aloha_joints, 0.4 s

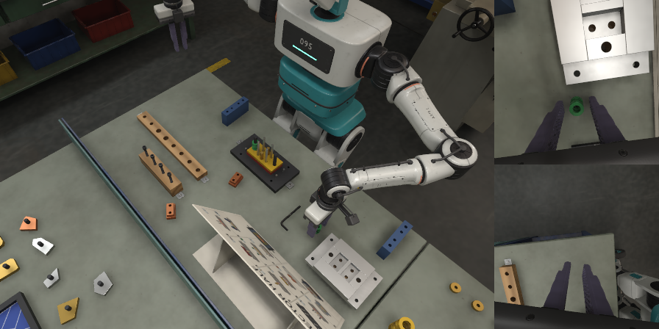R joints 98 90 -75 115 100 -110 -48, 331 -441 194, 1 0 -100, -97 26 -1, 22. L joints 78 69 -85 105 84 -85 -54, 431 365 23, 0 0 -100, 100 0 0, 46. Torso joints 361. Base. Camera 893 542 983, -39 -42 -82, -74 67 1
[1.361, 1.201, -1.485, 1.827, 1.468, -1.487, -0.947, 0.36, 1.707, 1.563, -1.307, 2.002, 1.746, -1.923, -0.839, 0.17, 0.361, 0.000, 0.000, 0.000]

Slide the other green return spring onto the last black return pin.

[1.361, 1.201, -1.485, 1.826, 1.468, -1.487, -0.947, 0.07, 1.707, 1.563, -1.307, 2.002, 1.746, -1.923, -0.839, 0.17, 0.361, 0.000, 0.000, 0.000]
